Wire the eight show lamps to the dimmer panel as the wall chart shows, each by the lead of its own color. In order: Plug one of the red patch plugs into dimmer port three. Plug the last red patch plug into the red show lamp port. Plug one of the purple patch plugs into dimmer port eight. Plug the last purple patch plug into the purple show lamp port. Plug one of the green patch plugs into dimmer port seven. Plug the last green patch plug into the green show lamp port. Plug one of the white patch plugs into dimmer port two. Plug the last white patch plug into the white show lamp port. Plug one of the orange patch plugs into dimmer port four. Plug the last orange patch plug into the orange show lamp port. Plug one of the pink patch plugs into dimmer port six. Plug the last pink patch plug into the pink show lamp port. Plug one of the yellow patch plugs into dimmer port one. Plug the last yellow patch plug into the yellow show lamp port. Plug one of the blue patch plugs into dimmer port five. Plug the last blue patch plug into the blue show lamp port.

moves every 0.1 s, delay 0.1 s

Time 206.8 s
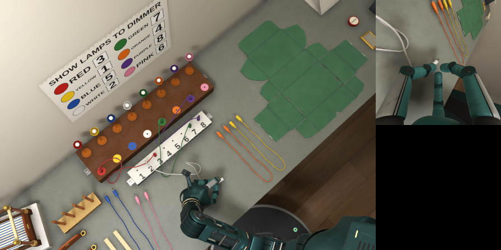C573 R521844303557565551582462457010t500486651i512507650m489506650e563817245

Rt500496502
hold
hold
R508508506500504500500
R516516512500507500500
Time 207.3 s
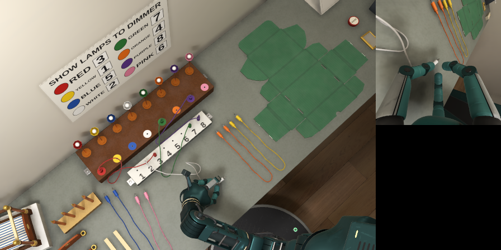C573 R521844303557565551582462457019t500482653i516509652m485509653e563817245

R516517511500506500500
R509513507
R504510503
R501508501
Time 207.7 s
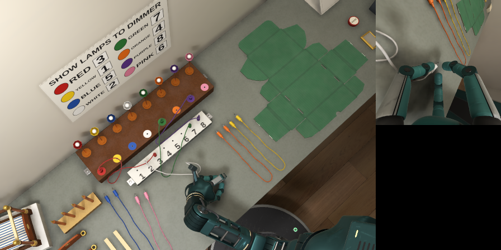C573 R526850307560565547579462451019t500482653i516509652m485509653e565817245

R500506500
R500504500500500500500
hold
R500502499t500499500
